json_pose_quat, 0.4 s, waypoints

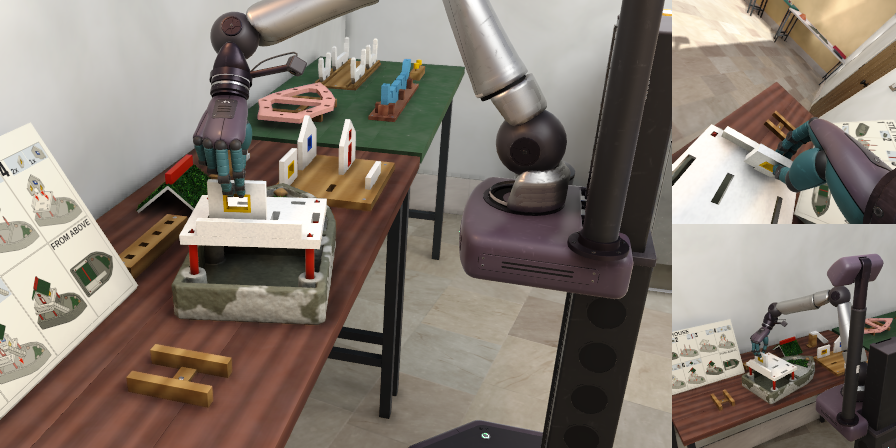R 488 262 208, -3 0 -100, -18 98 1, 7, tips 15 34 124, 23 56 126, 7 57 125, -10 43 56, -22 42 51. Camera 50 1208 635, 25 -87 -43, -96 -29 1
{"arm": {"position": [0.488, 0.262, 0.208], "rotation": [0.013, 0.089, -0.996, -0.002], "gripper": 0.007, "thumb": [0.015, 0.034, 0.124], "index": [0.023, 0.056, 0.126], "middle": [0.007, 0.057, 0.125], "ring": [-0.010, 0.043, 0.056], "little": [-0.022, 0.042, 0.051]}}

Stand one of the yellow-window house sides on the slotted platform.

{"arm": {"position": [0.488, 0.262, 0.197], "gripper": 0.000, "thumb": [0.018, 0.048, 0.120], "index": [0.021, 0.046, 0.122], "middle": [0.006, 0.052, 0.122], "little": [-0.021, 0.041, 0.051]}}
